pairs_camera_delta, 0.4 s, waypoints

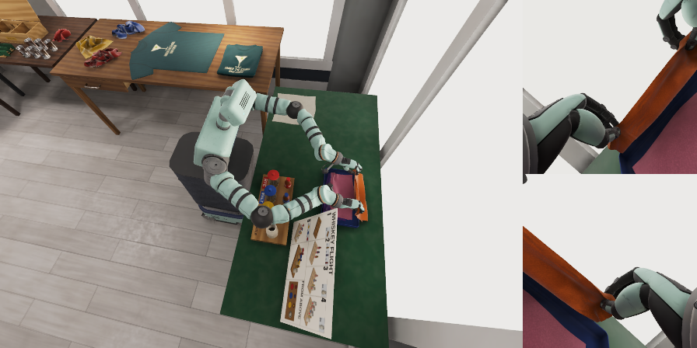R 443 167 1084, 56 53 63, 77 -6 -63, 0, tips 13 38 102, 18 48 105, 4 46 104. L 466 -5 1172, 55 53 64, -78 6 63, 0, tips 13 -34 102, 18 -46 104, 4 -47 104. Base. Camera 1129, -6 -48 -87

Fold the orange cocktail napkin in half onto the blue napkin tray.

R: position x=-17 y=+5 z=+14 rotation rx=+0.8 ry=-1.6 rz=+0.9 thumb thumb_x=+1 thumb_y=+9 thumb_z=-4 index index_x=-1 index_y=-9 index_z=-3 middle middle_x=+0 middle_y=-3 middle_z=-1 | L: position x=-16 y=+4 z=+14 rotation rx=+0.8 ry=-1.2 rz=+0.6 thumb thumb_x=+1 thumb_y=-9 thumb_z=-3 index index_x=+0 index_y=+7 index_z=-2 middle middle_x=+0 middle_y=+2 middle_z=-1 | base forward=+0 left=+0 turn_left=+0.0
